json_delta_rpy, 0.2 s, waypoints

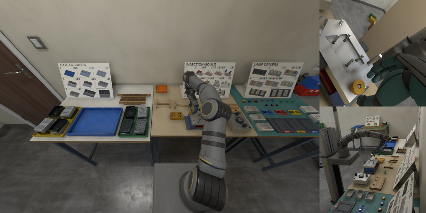R 493 -63 120, 0 0 -100, -96 -29 0, 34, tips 13 17 104, 20 63 105, 6 63 105. Base. Head 0 48. Camera 19 159 674, 67 0 -74, 0 -100 0

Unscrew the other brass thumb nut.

{"arm": {"position": {"x": -3.5, "y": -5.8, "z": -15.4}, "rotation": {"roll": -0.3, "pitch": 0.0, "yaw": 0.8}, "thumb": {"thumb_x": 0.1, "thumb_y": -0.2, "thumb_z": 0.0}, "index": {"index_x": 0.2, "index_y": 0.2, "index_z": 0.0}, "middle": {"middle_x": 0.0, "middle_y": -0.3, "middle_z": 0.4}}, "base": {"forward": -0.1, "left": -0.4, "turn_left": 0.0}, "head": {"pan": 0.1, "tilt": 0.1}}
